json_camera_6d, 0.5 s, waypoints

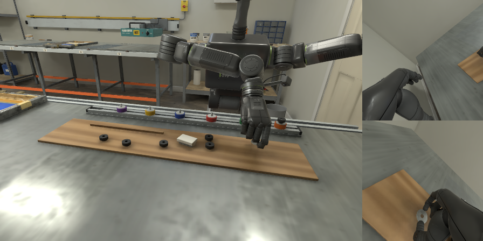R 219 69 610, -2 91 42, -3 42 -91, 15, tips 18 26 107, 17 66 108, 6 45 63, -10 42 56, -22 42 51. L 563 -231 532, -2 91 42, 20 -41 89, 96, tips 15 12 123, 21 -106 124, 4 -106 125, -13 -107 122, -28 -104 102. Base. Camera 337, 2 -91 -42
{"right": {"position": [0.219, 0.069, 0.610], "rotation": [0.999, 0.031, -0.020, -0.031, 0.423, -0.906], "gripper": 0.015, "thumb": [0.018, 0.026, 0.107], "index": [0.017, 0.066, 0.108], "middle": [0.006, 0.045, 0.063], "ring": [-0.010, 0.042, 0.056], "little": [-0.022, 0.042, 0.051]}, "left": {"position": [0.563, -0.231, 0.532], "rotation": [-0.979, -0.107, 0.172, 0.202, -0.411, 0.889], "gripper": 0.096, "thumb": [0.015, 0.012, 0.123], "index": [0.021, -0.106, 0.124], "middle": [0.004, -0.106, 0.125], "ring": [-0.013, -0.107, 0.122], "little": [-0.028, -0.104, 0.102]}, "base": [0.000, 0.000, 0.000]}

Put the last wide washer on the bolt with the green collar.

{"right": {"position": [0.219, 0.013, 0.626], "rotation": [0.999, 0.032, -0.020, -0.032, 0.423, -0.906], "gripper": 0.000, "thumb": [0.017, 0.032, 0.104], "index": [0.019, 0.059, 0.105], "middle": [0.007, 0.045, 0.063], "ring": [-0.010, 0.042, 0.056], "little": [-0.021, 0.042, 0.051]}, "left": {"position": [0.563, -0.231, 0.532], "rotation": [-0.979, -0.107, 0.172, 0.201, -0.411, 0.889], "gripper": 0.096, "thumb": [0.015, 0.012, 0.123], "index": [0.021, -0.106, 0.124], "middle": [0.004, -0.106, 0.125], "ring": [-0.013, -0.107, 0.122], "little": [-0.028, -0.104, 0.102]}, "base": [0.000, 0.000, 0.000]}
